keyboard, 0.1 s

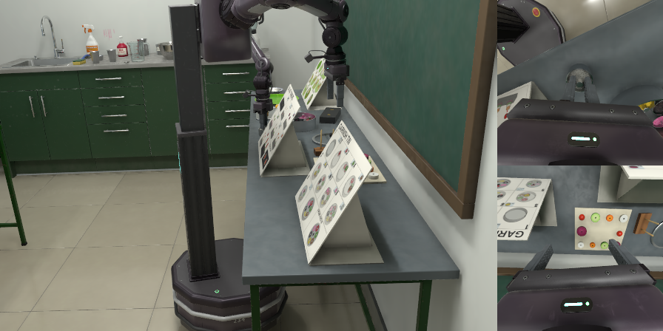R 275 380 1603, 2 100 0, -10 1 99, 110. L 44 637 2213, 0 100 0, 48 0 88, 16. Base. Camera 684, -2 35 94, 100 4 0

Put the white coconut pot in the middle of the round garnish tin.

L> x11
